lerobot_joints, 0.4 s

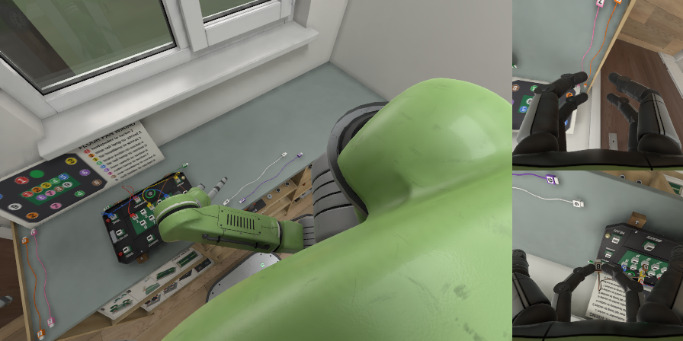R joints -48 -48 76 88 18 -128 -19, 379 -35 121, 46 -18 -87, -17 94 -28, 126, tips 18 -102 129, 18 103 128, -18 13 146, -18 -11 146. L joints 50 -25 67 80 57 -119 -78, 426 495 147, 48 13 -87, -27 96 0, 30, tips 18 23 147, 18 -23 146, -18 -23 147, -18 23 147. Torso joints 640. Base. Camera 84 -38 729, 39 -29 -87, -60 -80 0
{"right_j1.pos": -48.5, "right_j2.pos": -48.2, "right_j3.pos": 75.7, "right_j4.pos": 87.8, "right_j5.pos": 17.7, "right_j6.pos": -128.4, "right_j7.pos": -18.8, "right_grip.pos": 100, "right_thumb_x.pos": 18.3, "right_thumb_y.pos": -102.3, "right_thumb_z.pos": 128.7, "right_index_x.pos": 18.4, "right_index_y.pos": 103.5, "right_index_z.pos": 128.0, "right_middle_x.pos": -18.4, "right_middle_y.pos": 12.7, "right_middle_z.pos": 146.0, "right_ring_x.pos": -18.4, "right_ring_y.pos": -11.1, "right_ring_z.pos": 145.5, "left_j1.pos": 49.7, "left_j2.pos": -24.8, "left_j3.pos": 67.1, "left_j4.pos": 79.9, "left_j5.pos": 56.8, "left_j6.pos": -119.0, "left_j7.pos": -78.0, "left_grip.pos": 24, "left_thumb_x.pos": 18.4, "left_thumb_y.pos": 22.8, "left_thumb_z.pos": 146.8, "left_index_x.pos": 18.4, "left_index_y.pos": -22.8, "left_index_z.pos": 146.5, "left_middle_x.pos": -18.4, "left_middle_y.pos": -23.0, "left_middle_z.pos": 146.8, "left_ring_x.pos": -18.4, "left_ring_y.pos": 22.9, "left_ring_z.pos": 146.6, "t1.pos": 640.1, "forward.pos": 0.0, "left.pos": 0.0, "turn_left.pos": 0.0}

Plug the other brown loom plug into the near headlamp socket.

{"right_j1.pos": -46.0, "right_j2.pos": -49.3, "right_j3.pos": 73.1, "right_j4.pos": 92.2, "right_j5.pos": 17.7, "right_j6.pos": -117.2, "right_j7.pos": -11.1, "right_grip.pos": 100, "right_thumb_x.pos": 18.3, "right_thumb_y.pos": -101.9, "right_thumb_z.pos": 129.2, "right_index_x.pos": 18.4, "right_index_y.pos": 103.5, "right_index_z.pos": 128.0, "right_middle_x.pos": -19.4, "right_middle_y.pos": 4.7, "right_middle_z.pos": 143.0, "right_ring_x.pos": -18.4, "right_ring_y.pos": -4.0, "right_ring_z.pos": 142.5, "left_j1.pos": 49.6, "left_j2.pos": -24.8, "left_j3.pos": 67.1, "left_j4.pos": 79.8, "left_j5.pos": 56.7, "left_j6.pos": -118.9, "left_j7.pos": -78.0, "left_grip.pos": 24, "left_thumb_x.pos": 18.4, "left_thumb_y.pos": 22.9, "left_thumb_z.pos": 146.8, "left_index_x.pos": 18.4, "left_index_y.pos": -22.6, "left_index_z.pos": 146.5, "left_middle_x.pos": -18.4, "left_middle_y.pos": -23.1, "left_middle_z.pos": 146.8, "left_ring_x.pos": -18.4, "left_ring_y.pos": 23.0, "left_ring_z.pos": 146.5, "t1.pos": 640.4, "forward.pos": 0.0, "left.pos": -0.1, "turn_left.pos": 0.0}
